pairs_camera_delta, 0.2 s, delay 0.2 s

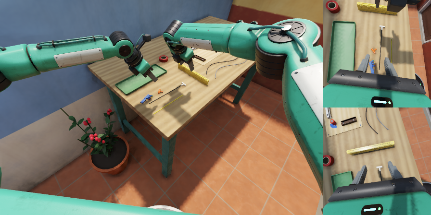R 128 -217 754, 37 35 86, 63 59 -51, 64. L -46 -145 676, 44 34 83, 56 62 -55, 45. Camera 547, 0 -66 -75

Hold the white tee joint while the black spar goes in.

done
